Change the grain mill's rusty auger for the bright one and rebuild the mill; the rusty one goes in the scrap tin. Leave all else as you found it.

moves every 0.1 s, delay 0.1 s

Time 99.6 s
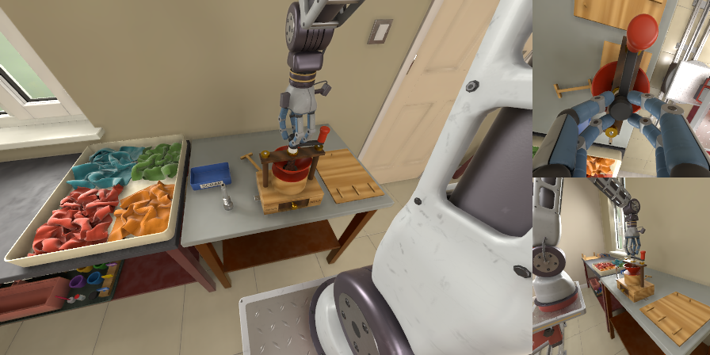C547 R520576362500600500549500413017t519484646i518516646m482516647r482482646e537469281

R500500500500444500500i500495500m500494500r500504501
R500500500500442500500t500501500i500498499m500499499r500500501
R500500500500442500500t500507498i500493497m500494497r500506498
R500500501500442500500t500512497i500486494m500489495r500511495
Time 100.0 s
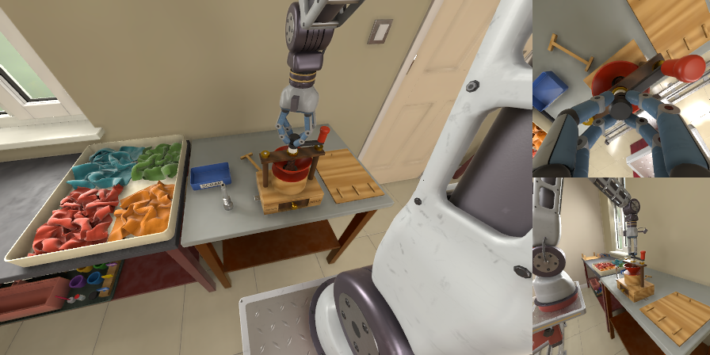C547 R520576362500600500598500480015t519484647i518515647m482511647r482485647e537469281

R500500500500442500500t500513495i500482492m500485493r500515493
R500499500500442500500i500482492r500512495
R499499500499442500500t499510495
R499499500499442500500m500487494r500510495
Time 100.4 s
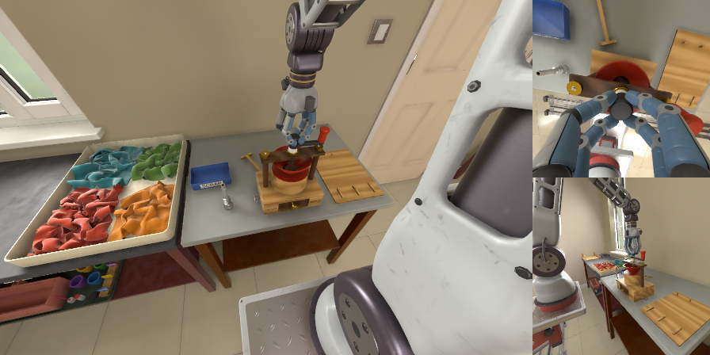C547 R521576362500600500580500559010t520487646i518513646m482509646r482489645e537469281

R499499500499442501500i500483493r500510496
R499499500500442501500
R499499500500442500500
R499499500500442500500
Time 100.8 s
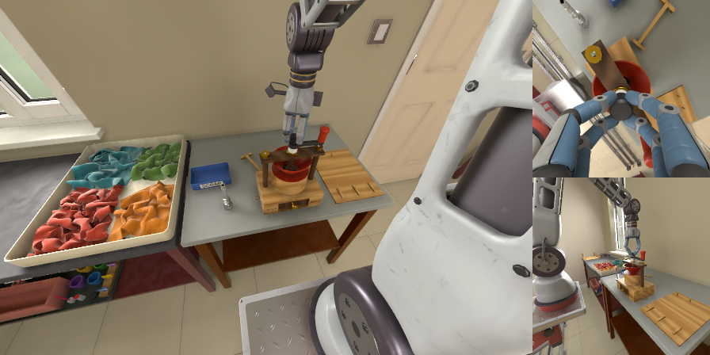C547 R520576362500600500520500598010t519487646i518513646m482509646r482489645e537469281

R499499499499441500500i500482492
R499499499499442500500
R499499499500442500500
R499499499500442500500
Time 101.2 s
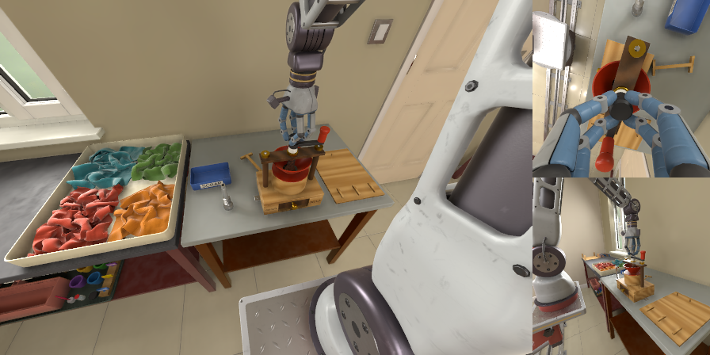C547 R520576363500600500433500574010t519487646i518513646m482509646r482489645e537469281

R499499498499442500500
R500499498499442500500
R500499498499442500500
R500499498500442500500
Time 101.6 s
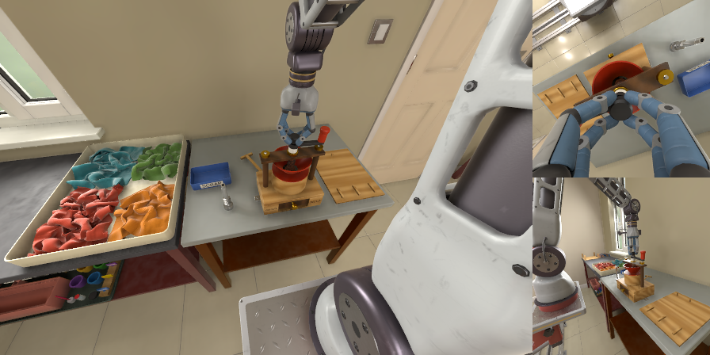C547 R520576363500600500400500500010t519487646i518513646m482509646r482489645e537469281

R500499498500442500500
R500499498500442500500
R501499499499442500500
R501499499499442500500
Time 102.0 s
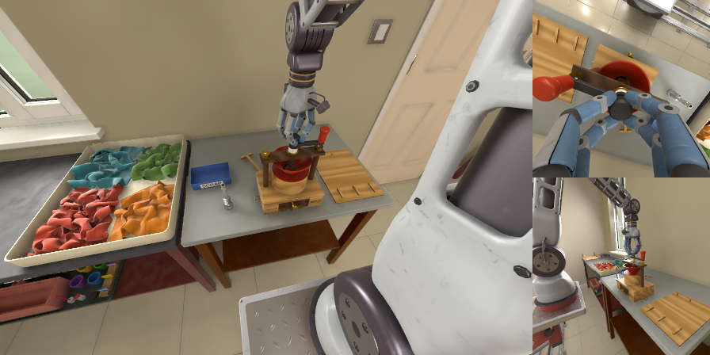C547 R520576362500600500425500434010t519487646i518512646m482509645r482489645e537469281

R501499499500445500500t499511496i501484493m501488495r501510496
R501499499500452500500
R501499500500470500500
hold
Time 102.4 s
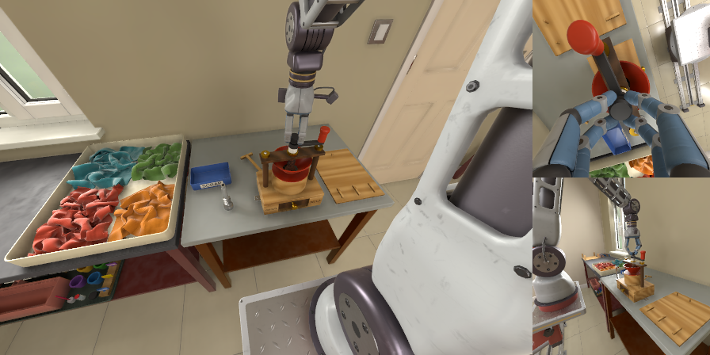C547 R520576362500600500493500400010t519486646i518512646m482509646r482489645e537469281

hold
hold
Rt499506498i500492497m500494498r500505498
R501499500500502500500t500501500i500499500m500499500r500501500
R501499500500504500500t500499500i500501500m500501500r500499500
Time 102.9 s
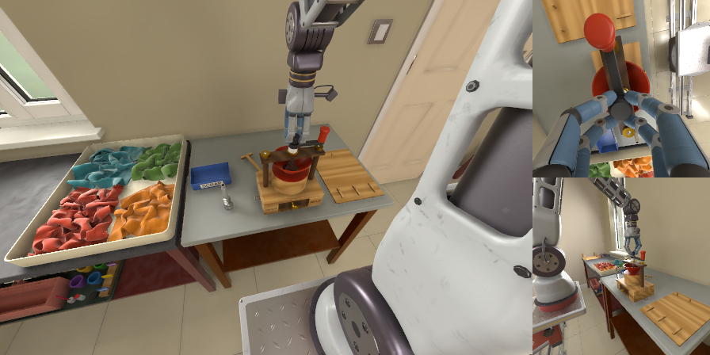C547 R520576362500600500503500400011t519486646i518513647m482510646r482488645e537469281

R501500500500506499500
R501500500500511499500t500500499i500500499m500500499r500499499
R501500500500519500500t500499499i500501499m500500499r500499499
R501500500500535500500t500495499i500505499m500504499r500495500
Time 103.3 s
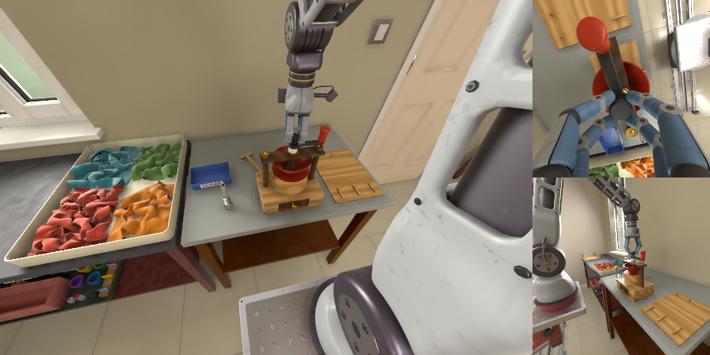C547 R520576362500600500492500400014t519484646i518515647m482512646r482487645e537469281

R500500500500550500500t499494500i500507500m500509500r500492501
R500500500500557500500t499496501i500507501m500509500r500491502
R500500500500558500500t499499501i500503501m500506501r500495501
R500500500500558500500m500502500r500499500
